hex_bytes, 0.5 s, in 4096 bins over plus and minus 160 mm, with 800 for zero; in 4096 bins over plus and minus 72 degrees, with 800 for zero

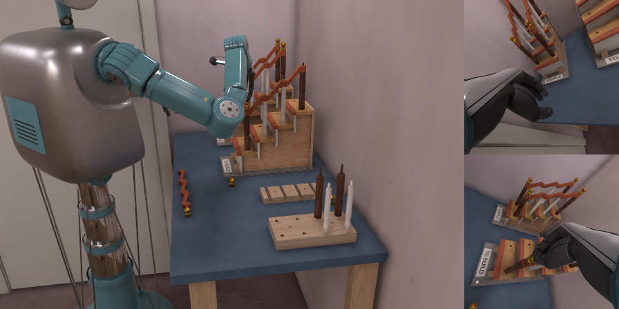R 34 416 1385, 0 100 0, 41 0 91, 0, tips 15 42 124, 24 51 125, 6 49 125. L -271 537 1610, 5 100 3, -79 6 -61, 25, tips 15 -27 124, 24 -66 125, 6 -67 125. Base. Camera 1597, -2 42 91, 100 4 0

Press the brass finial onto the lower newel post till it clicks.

7FC7DE9218328027F5FFF80180A8078048068048057FC806800800800800800800BD4800800800800800800800800800800800800
